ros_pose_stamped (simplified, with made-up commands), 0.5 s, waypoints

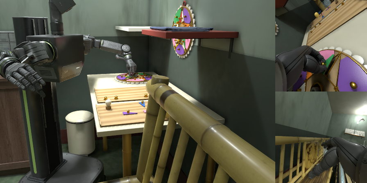R 389 -576 259, 72 1 -69, 53 -65 54, 81, tips 13 -10 103, 18 89 104, 3 90 105, -11 90 102, -24 88 86. L 265 565 51, 1 0 -100, -74 67 -1, 5, tips 13 -29 105, 20 -48 105, 5 -46 106, -9 -34 53, -18 -33 47. Base. Camera 815 -1084 437, -27 92 -29, 96 29 1
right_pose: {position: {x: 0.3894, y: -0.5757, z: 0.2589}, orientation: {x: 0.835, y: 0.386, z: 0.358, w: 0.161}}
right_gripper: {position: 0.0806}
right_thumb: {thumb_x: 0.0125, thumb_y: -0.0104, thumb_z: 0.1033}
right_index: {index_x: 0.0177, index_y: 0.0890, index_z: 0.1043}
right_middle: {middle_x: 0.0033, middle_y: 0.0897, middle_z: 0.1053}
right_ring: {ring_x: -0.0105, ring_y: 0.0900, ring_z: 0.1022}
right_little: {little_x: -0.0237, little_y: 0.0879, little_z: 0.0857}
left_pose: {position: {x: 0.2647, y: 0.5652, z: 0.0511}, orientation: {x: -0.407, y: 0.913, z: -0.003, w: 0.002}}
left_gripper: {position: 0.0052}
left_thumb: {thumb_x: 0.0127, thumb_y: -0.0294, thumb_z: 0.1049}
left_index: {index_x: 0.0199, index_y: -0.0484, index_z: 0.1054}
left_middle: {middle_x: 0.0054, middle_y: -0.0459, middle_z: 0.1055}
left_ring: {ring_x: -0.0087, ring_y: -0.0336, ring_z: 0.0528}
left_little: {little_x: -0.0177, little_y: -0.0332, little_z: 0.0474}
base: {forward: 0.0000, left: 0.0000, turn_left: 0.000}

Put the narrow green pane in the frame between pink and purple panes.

right_pose: {position: {x: 0.3894, y: -0.5759, z: 0.2588}, orientation: {x: 0.835, y: 0.386, z: 0.357, w: 0.161}}
right_index: {index_x: 0.0178, index_y: 0.0890, index_z: 0.1043}
right_middle: {middle_x: 0.0033, middle_y: 0.0896, middle_z: 0.1053}
right_ring: {ring_x: -0.0106, ring_y: 0.0899, ring_z: 0.1022}
left_pose: {position: {x: 0.2657, y: 0.5662, z: 0.0356}, orientation: {x: -0.390, y: 0.921, z: -0.003, w: 0.002}}
left_gripper: {position: 0.0000}
left_thumb: {thumb_x: 0.0126, thumb_y: -0.0350, thumb_z: 0.1034}
left_index: {index_x: 0.0200, index_y: -0.0457, index_z: 0.1050}
left_middle: {middle_x: 0.0053, middle_y: -0.0431, middle_z: 0.1042}
left_ring: {ring_x: -0.0088, ring_y: -0.0337, ring_z: 0.0530}
left_little: {little_x: -0.0172, little_y: -0.0332, little_z: 0.0475}
base: {forward: -0.0002, left: 0.0000, turn_left: 0.000}
